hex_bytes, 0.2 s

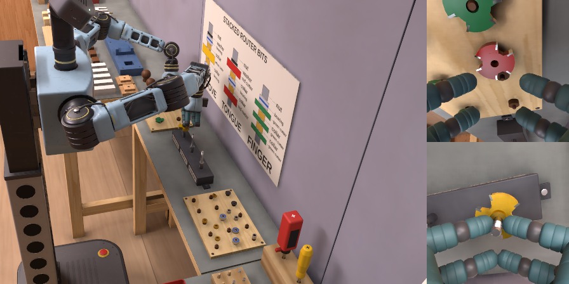R -8 964 1491, -9 99 -10, -16 8 98, 6, tips 19 -11 110, 19 12 109, -19 7 108, -19 -7 108. L -87 1002 1724, 7 92 -38, 100 -4 8, 35, tips 19 26 110, 19 -25 110, -19 -25 109, -19 25 109. Base. Camera 1044, 5 57 82, 100 -9 0

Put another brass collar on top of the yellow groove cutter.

80C7F07A3800800800D328007AE803800851804800860806800794807800800800800800800B0C800800800800800800800800800800800800800800800
